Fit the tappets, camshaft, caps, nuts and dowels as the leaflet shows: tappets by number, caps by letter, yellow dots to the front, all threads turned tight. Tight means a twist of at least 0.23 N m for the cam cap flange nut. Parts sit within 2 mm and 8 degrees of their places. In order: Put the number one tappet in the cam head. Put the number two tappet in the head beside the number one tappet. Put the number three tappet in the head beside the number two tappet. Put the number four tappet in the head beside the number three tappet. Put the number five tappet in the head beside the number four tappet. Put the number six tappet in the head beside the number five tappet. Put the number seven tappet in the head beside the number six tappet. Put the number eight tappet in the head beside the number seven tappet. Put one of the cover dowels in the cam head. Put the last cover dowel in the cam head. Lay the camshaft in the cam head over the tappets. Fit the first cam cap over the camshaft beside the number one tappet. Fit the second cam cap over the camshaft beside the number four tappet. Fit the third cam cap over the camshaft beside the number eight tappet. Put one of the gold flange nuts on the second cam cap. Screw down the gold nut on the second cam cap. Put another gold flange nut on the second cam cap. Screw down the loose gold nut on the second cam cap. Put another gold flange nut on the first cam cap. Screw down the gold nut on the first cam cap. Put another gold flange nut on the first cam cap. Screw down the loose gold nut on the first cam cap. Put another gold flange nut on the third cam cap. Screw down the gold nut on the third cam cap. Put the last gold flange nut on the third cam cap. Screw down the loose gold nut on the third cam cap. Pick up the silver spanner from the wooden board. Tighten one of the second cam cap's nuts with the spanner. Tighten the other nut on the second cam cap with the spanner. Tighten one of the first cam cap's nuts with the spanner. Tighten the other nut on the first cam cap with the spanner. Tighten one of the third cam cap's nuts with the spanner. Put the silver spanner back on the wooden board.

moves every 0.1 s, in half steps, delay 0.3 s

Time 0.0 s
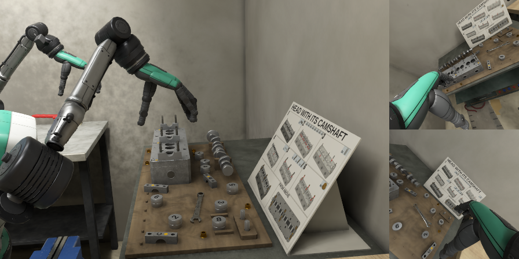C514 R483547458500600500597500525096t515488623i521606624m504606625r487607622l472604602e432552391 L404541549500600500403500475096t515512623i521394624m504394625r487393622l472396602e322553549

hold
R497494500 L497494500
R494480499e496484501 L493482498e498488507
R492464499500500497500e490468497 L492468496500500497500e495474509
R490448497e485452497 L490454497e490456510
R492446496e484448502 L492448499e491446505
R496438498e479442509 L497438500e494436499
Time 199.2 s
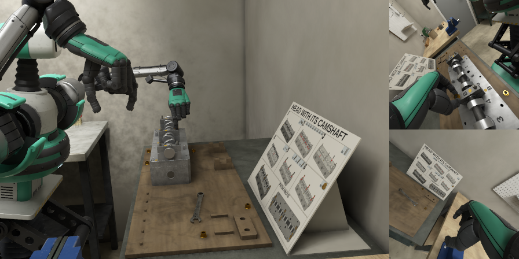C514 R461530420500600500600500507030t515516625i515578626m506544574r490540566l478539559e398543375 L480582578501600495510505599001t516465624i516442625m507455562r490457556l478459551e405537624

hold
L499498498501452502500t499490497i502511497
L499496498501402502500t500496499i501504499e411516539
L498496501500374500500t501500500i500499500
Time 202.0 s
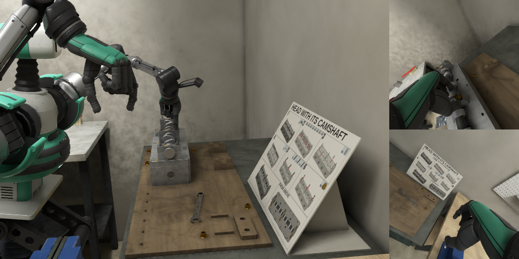C514 R461530420500600500600500507030t515516625i515578626m506544574r490540566l478539559e398543375 L480581578500600505505505400006t515468624i515438626m507457574r490460566l479461560e422520609

L500502500500522500500t501495498i501507498l500500499
L501502502500570500500t501490497i502511496m500500497r500500497l500500498e454504536
L500502503500608500500t501487496i502514495l501500497
L497500502500624500500m500500497r500500497
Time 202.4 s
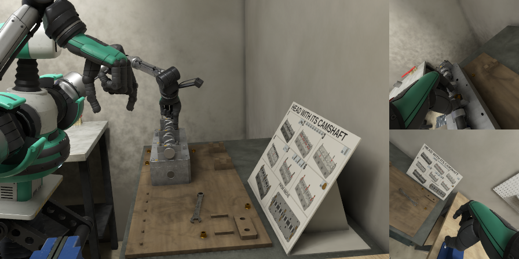C514 R461530420500600500600500507030t515516625i515578626m506544574r490540566l478539559e398543375 L480582578500600505495505400001t515465624i516441626m507456574r490460566l479461559e421521609

L498500501500626500500t502487496m500500497r500500497l501499497
L500500500500628500500m500500497r500500497
L500500500499624498500m500500497r500500497l500500498
L500500503499618498500m500500497r500500497l500500498
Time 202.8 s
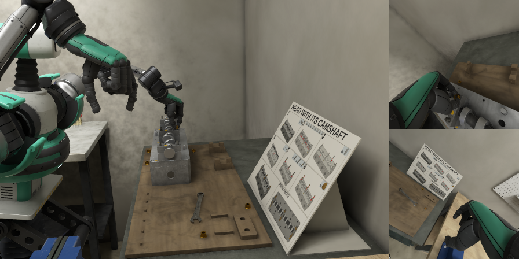C514 R461530420500600500600500507030t515516625i515578626m506544574r490540566l478539559e398543375 L480582578503600503428504431001t515465624i516442625m507456570r491460562l479461556e403529623

L500500503499612498500
L501500502497610500500m500500497r499499498l500499498
L501500502497608500500
L501500502497606500500
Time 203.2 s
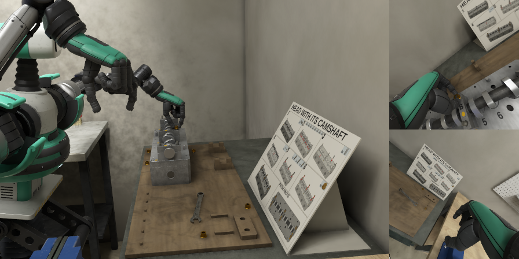C514 R461530420500600500600500507030t515516625i515578626m506544574r490540566l478539559e398543375 L480581578505600501400504507001t515465624i516442625m507456566r491460558l479460553e385546630

L502500499497606500500m500499498r500499499l500499499
L502500499497608502500
L502500499497616502500
L502500499498624501500r500498499
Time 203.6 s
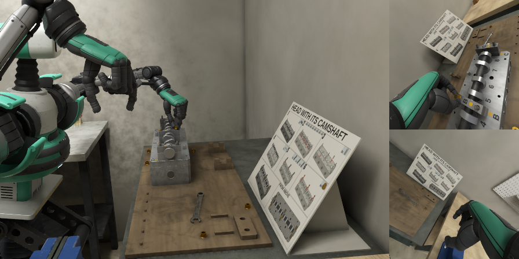C514 R461530420500600500600500507030t515516625i515578626m506544574r490540566l478539559e398543375 L480582578504600497438505579001t515465624i516442625m507455563r490459557l478459552e387546630

L502500499498628501500e614460457
L500500497497610502500
L500498497498564504500
L500500497500524503500
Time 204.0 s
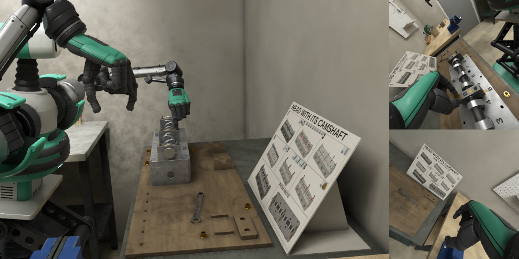C514 R461530420500600500600500507030t515516625i515578626m506544574r490540566l478539559e398543375 L480582578501600496508504600001t515465624i516442625m507455563r490458556l478459551e405538625

hold
hold
L499498498501450502500t500492498i501507498e456506522
L499496498501400502500t500499500i500501500
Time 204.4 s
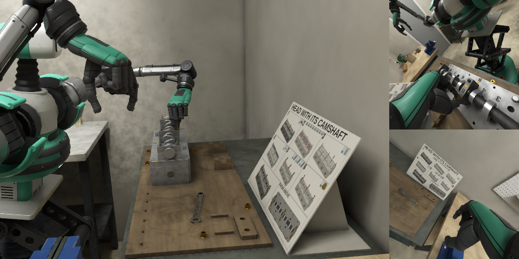C514 R461530420500600500600500507030t515516625i515578626m506544574r490540566l478539559e398543375 L480582578499600495536505593001t516465624i516442625m507455563r490457556l478459551e413536621

L497496500500374500500t500501500i500499500
L497496500499374498500t501501500i500498500
L499498498499382498500t501501500i500498500
L500498500499388498500t501501500i500498500
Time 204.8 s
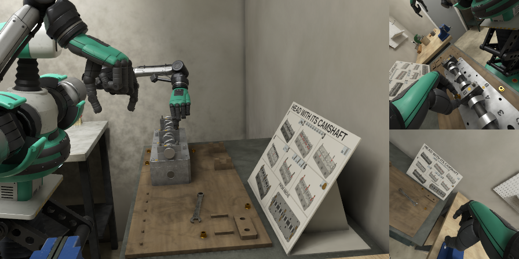C514 R461530420500600500600500507030t515516625i515578626m506544574r490540566l478539559e398543375 L480582578500600496482504598004t515467625i516441626m507455563r490457556l478459551e399540627

L500498500499392498500t501501499
L500498500500394497500m500500501r500500501l500500501
L500498500502394499500t500501500m500501505r500500503
L500498500502392499500m500501504r500501503l500502505
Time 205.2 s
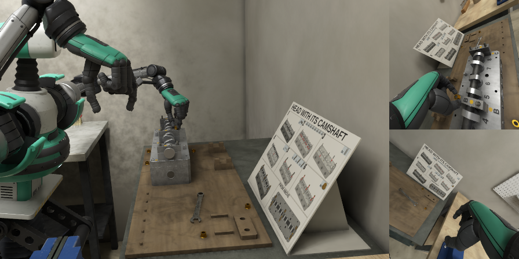C514 R461530420500600500600500507030t515516625i515578626m506544574r490540566l478539559e398543375 L480581578503600497417504556006t516468624i516438626m507455563r490457556l478459551e384547630

Re500502500 L502498499502388499500i499499500m499501507r500502506l500501503e555452490
L502500499503382500500t499500500m499500504r500501504l501502504
L501498502503376500500m499499504r500500504l501502503e606414463
L501500502503374500500m500500502r500500502l501501503
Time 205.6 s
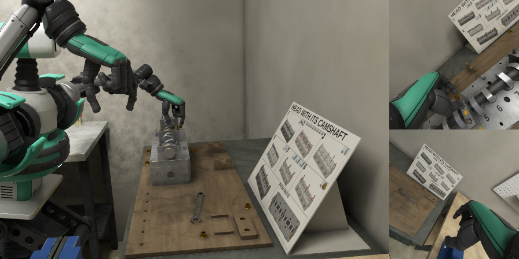C514 R461530420500600500600500507030t515516625i515578626m506544574r490540566l478539559e398543375 L479581578505600499401505485007t516469624i516437626m507456568r490459560l478460555e388544630

L501498502504372502500m500500502r500500502e620422430
L500500500502372503500m500500502r500500502e613436420
L499498498502376503500m500500502l500500501e590438417
L499498498502416503500r500501501
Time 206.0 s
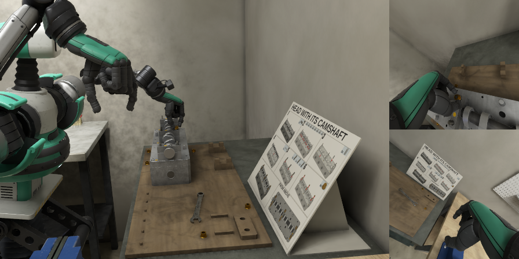C514 R461530420500600500600500507030t515516625i515578626m506544574r490540566l478539559e398543375 L480581578503600502448504415008t515469624i515437626m506456572r490459564l479461558e409529620

L500496500502462503500
L498498501
L498500501501500502500
Lt500498500i501504500
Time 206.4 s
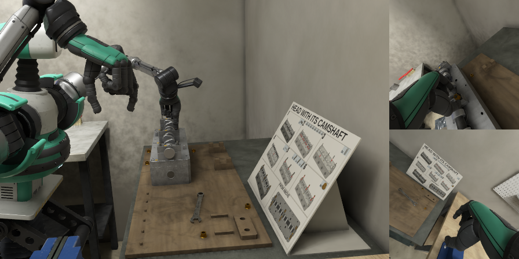C514 R461530420500600500600500507030t515516625i515578626m506544574r490540566l478539559e398544375 L480581578500600504505504400007t515469624i515437626m506456574r490460566l479461559e422521609

Lt500495500i501506500
L500500500i501506500
L498502501t500496500i501507500
L498502501500506500500t500498499i500505498
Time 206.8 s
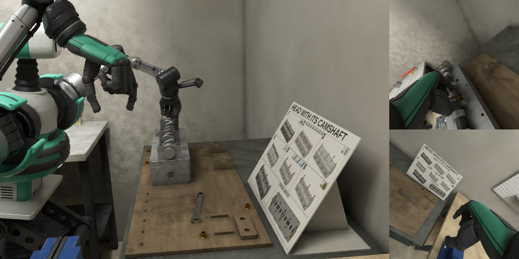C514 R461530420500600500600500507030t515516625i515578626m506544574r490540566l478539559e398544375 L480581578500600505505505400004t515467624i516440626m506456574r490460566l479461559e422521609

L498502501500544500500t500492497i501509496m500500498r500500498l500499499e472500522
L500502500498590501500t501487495i502513494m500500497r500500497l501500497
L498500501498620501500m500500497l501500497e407530570
L497500500499626498500m500500497r500500497l501499497
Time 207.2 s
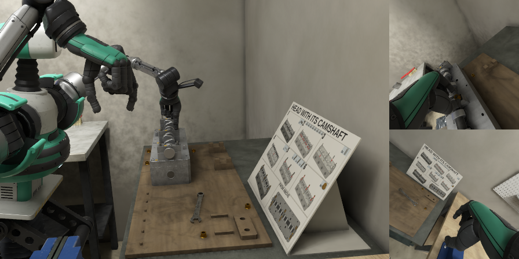C514 R461530420500600500600500507030t515516625i515578626m506544574r490540566l478539559e398543375 L480582578500600505494505400002t515466624i516442626m506456574r490460565l479461559e420521610

L498500501499628498500m500500497r500500497l501500497
L500500500500626500500m500500497l500500498
L500498500499622498500m500500497r499500497l500500498
L500500500499616498500
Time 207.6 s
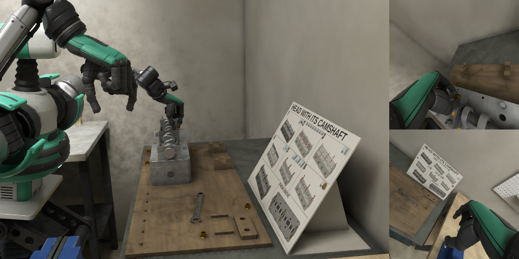C514 R461530420500600500600500507030t515516625i515578626m506544574r490540566l478539559e398544375 L480582578503600502420504439001t516465624i516442625m506456570r491460561l480461555e400532625

L500500503499610498500m500500497r500499497l500499498
L501500502499606498500
L500500500497606500500m500500497
L501498502496606501500r499499499l500499499
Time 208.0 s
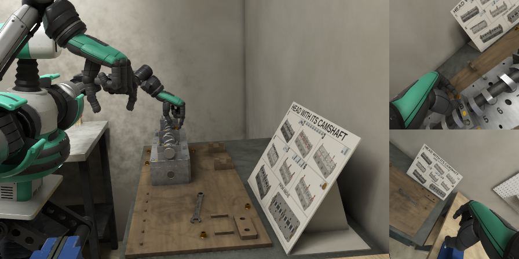C514 R461530420500600500600500507030t515516625i515578626m506544574r490540566l478539559e398544375 L480582578504600500402504517001t515465624i516442625m506456566r490460558l479460553e385547630

L501498502497606502500
L500500500498612501500
L502500499498622501500m500499499r500498499l500499500
L502498499498628501500
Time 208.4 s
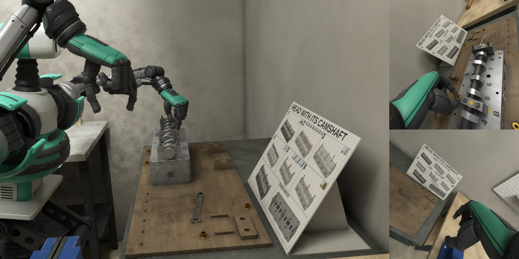C514 R461530420500600500600500507030t515516625i515578626m506544574r490540566l478539559e398544375 L480582578503600497438504578001t516465624i516442625m507456564r490459557l478459551e388545630

L502498499498624501500e614462452
L500498497498588501500
L500498497498540501500
hold
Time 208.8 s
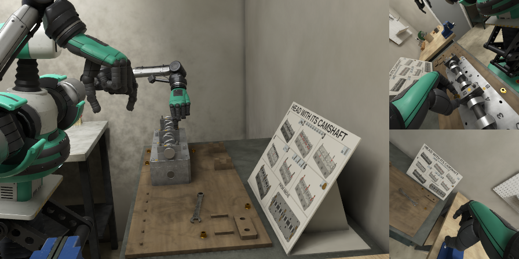C514 R461530420500600500600500507030t515516625i515578626m506544574r490540566l478539559e398544375 L480582578500600495518505598001t516465624i516442625m507455563r490457556l478458551e408537623

hold
L499496498501452502500t499490497i502511496
L500496500501402502500t500496499i501504499
L497494502502374499500t500499500i500499500e385530544
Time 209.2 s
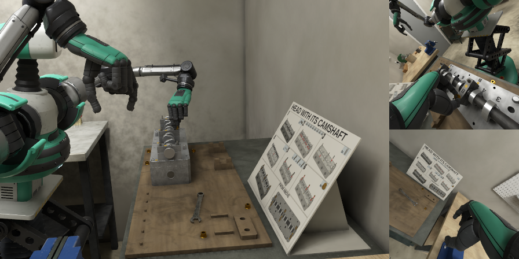C514 R461530420500600500600500507030t515516625i515578626m506544574r490540566l478539559e398544375 L480582578499600495535506593002t516465624i516443625m507455563r490457556l478458551e413536621

L497496502502374499500t501501500i500498500
L499496498499382498500t501502500i499499500
L500500500499390498500i499499500
L500500500499392498500
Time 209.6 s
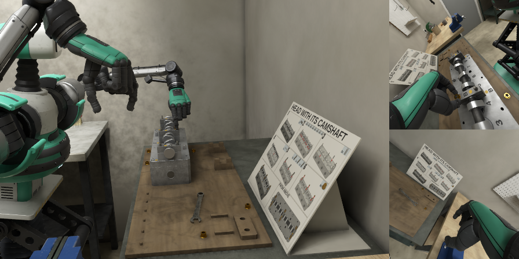C514 R461530420500600500600500507030t515516625i515578626m506544574r490540566l478539559e398543375 L480581578501600496461504592004t516467624i516440626m507455563r490457556l478458551e394541629

L500500500500394500500
L499498498502394499500i500498500m500501504r500502504l501502502
L499498498503392500500t499501500r500501503l500501503
L502500499503388500500m500501508r500502507l501502505e554452491
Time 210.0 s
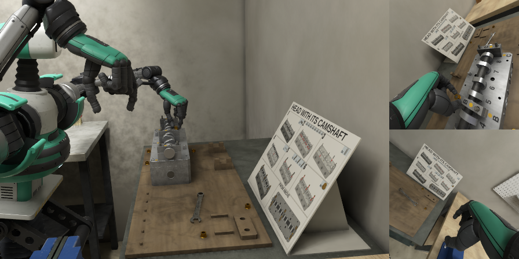C514 R461530420500600500600500507030t515516625i515578626m506544574r490540566l478539559e398544375 L480581578504600497408505540006t516468624i515439626m507455563r490457556l478458551e383548630

L503500500503382500500m500500505l500501504
L501500502503376500500m500499504r500500504e604416465
L500502500503372500500m500500502r500500502l500500502
L500500500504372502500m499500502r500500502e620426432
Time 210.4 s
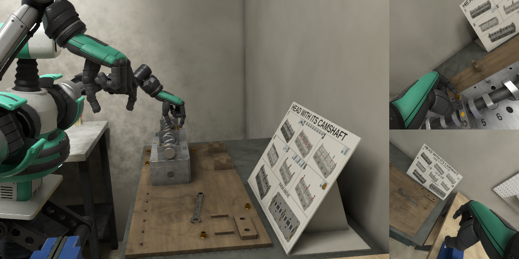C514 R461530420500600500600500507030t515516625i515578626m506544574r490540566l478539559e398543375 L480581578505600501406505465007t516469624i516437626m507456570r490460563l479460556e393540629

L500500500502372503500m499500502l500500502e611438421
L500500500502376503500m500500502e591442419
L497500500502416503500r500500501l501500501e557460440
L497496500502462503500
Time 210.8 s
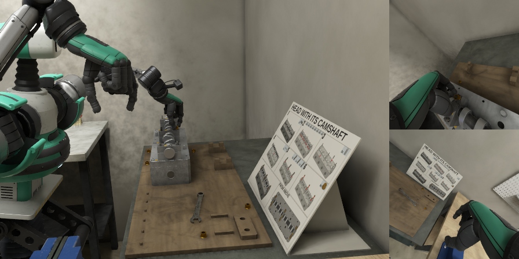C514 R461530420500600500600500507030t515516625i515578626m506544574r490540566l478539559e398543375 L480581578503600503468504405007t516469624i516437626m506456573r490459565l478461558e415526616

hold
hold
hold
hold
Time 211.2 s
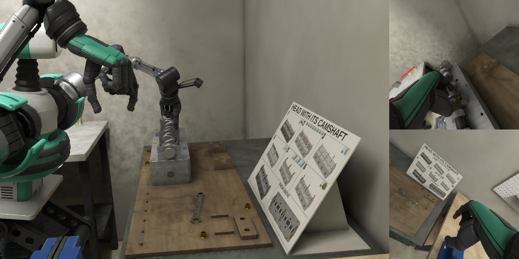C514 R461530420500600500600500507030t515516625i515578626m506544574r490540566l478539559e398544375 L480581578500600505505505400007t516469624i516437626m506456574r490459566l479461559e422521609

Lt499496500i500506500
L500502500
Lt500496500i501506500
L500502500500508500500t500499500i500501499
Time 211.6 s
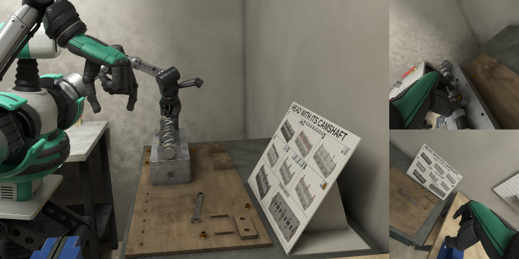C514 R461530420500600500600500507030t515516625i515578626m506544574r490540566l478539559e398544375 L480582578500600505505505400004t515467624i515440626m506456574r490459566l479461559e422521609

L500502500500550500500t500496499i501507498r500500499
L498502501500594500500t501491497i502512496m500500497r500500497l500500498e433516554
L498500501500620500500t501488496i502515495
L498500501500626500500m500500497r500500497l501500497
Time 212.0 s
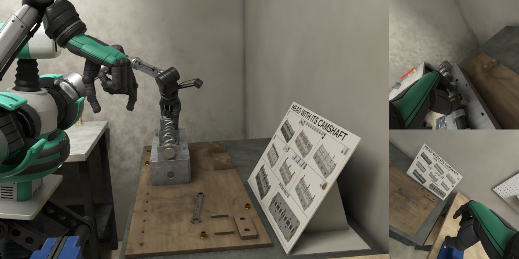C514 R461530420500600500600500507030t515516625i515578626m506544574r490540566l478539559e398544375 L480582578500600505492505400003t515466624i516441626m506456574r490459566l479461559e420522611

L498500501500628500500m500500497r500500497
L498500501500628500500m500500497r500500497l501500498
L498500501499622498500m500500497r500500497l500500498
L498500501497614500500
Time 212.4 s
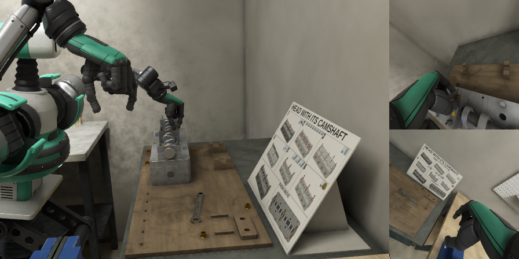C514 R461530420500600500600500507030t515516625i515578626m506544574r490540566l478539559e398543375 L480582578503600503419504441001t515465624i516442626m507456570r490460562l479460556e400533625

L498500501497610500500m500500497r500499497l500500498
L500500500497608500500
L501500502497606500500m500500497r500499498l500499498
L501500502497604500500
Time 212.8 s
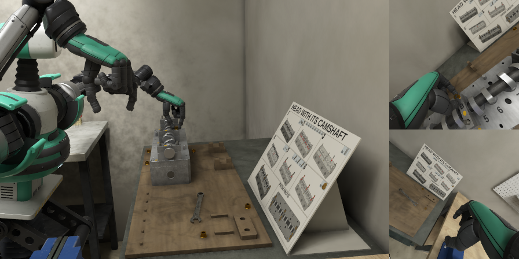C514 R461530420500600500600500507030t515516625i515578626m506544574r490540566l478539559e398543375 L480582578504600500404504528001t515465624i516442626m507456566r490459559l479460553e384547630

L501500502497606500500m500499498r499499498
L500500500497614502500
L500500500498622504500r500499499l500499499
L502500499497626502500e612456461
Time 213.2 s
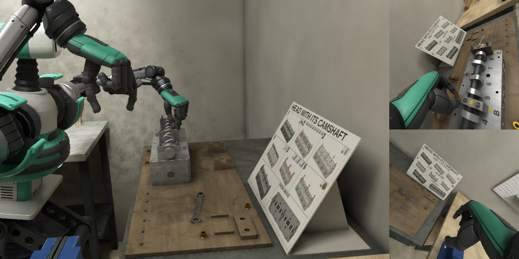C514 R461530420500600500600500507030t515516625i515578626m506544574r490540566l478539559e398543375 L480582578503600497448505585002t515465624i516442626m507455564r490458557l479459552e388545630

L502498499498622501500
L502498499498584501500
L500498497500538503500
hold
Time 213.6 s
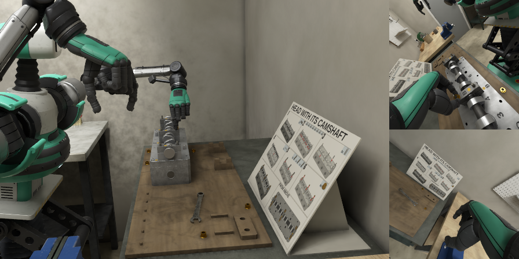C514 R461530420500600500600500507030t515516625i515578626m506544574r490540566l478539559e398544375 L480582578500600495520505598002t516465624i516442626m507455563r490458556l478458551e408537623

hold
hold
hold
hold
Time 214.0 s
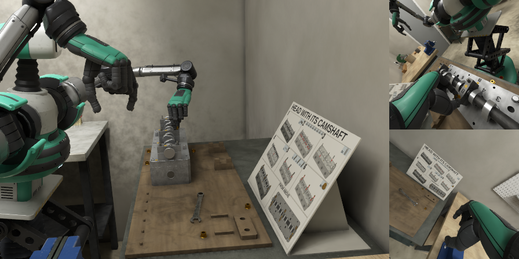C514 R461530420500600500600500507030t515516625i515578626m506544574r490540566l478539559e398544375 L480582578499600495536505593002t516466624i516443626m507455563r490458556l478458551e413536621

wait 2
L499496498500450500500t499493498i501507498
L500494500500400500500t500499500i500501500
L498494501500374500500t500501500i500499500
L498494501500376497500t501501500i500498500
